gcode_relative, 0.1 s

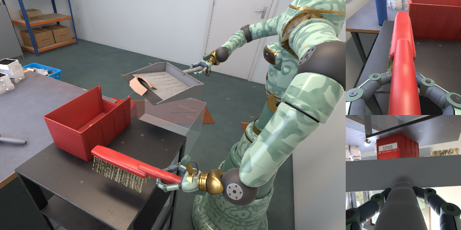R 367 64 377, 44 85 -29, -89 46 0, 15, tips 0 -14 94, 0 12 95. L 248 567 335, 92 0 -40, 0 -100 0, 15, tips 0 13 94, 0 -13 94. Camera 126 835 720, 31 -75 -58, -90 -42 8

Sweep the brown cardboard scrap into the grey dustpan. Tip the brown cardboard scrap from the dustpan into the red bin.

T1 G91 G1 X0.1 Y21.1 Z6.9 A-0.4 B0.4 C-1.9 S0.3
T2 G91 G1 X12.9 Y10.8 Z-0.8 A0.0 B0.0 C0.0 S0.3
